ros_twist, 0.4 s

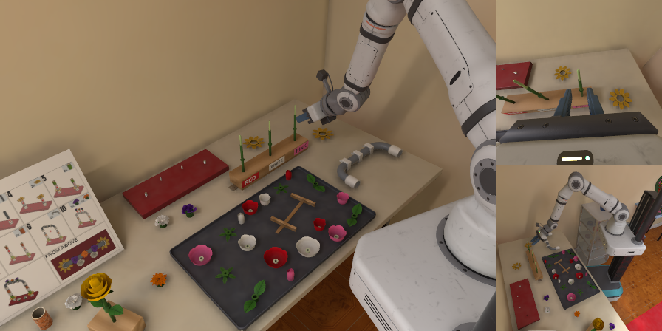R 732 -6 875, 72 25 -64, 32 -95 -1, 28. Base. Camera -202 500 1553, 73 -24 -63, -36 -93 -6

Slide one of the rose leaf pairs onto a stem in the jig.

twist: {linear: {x: -0.148, y: 0.104, z: 0.017}, angular: {x: 0.31, y: 0.44, z: -0.36}}
gripper: {position: 0.028}
cmd_vel: {linear: {x: 0.000, y: 0.000}, angular: {z: 0.000}}
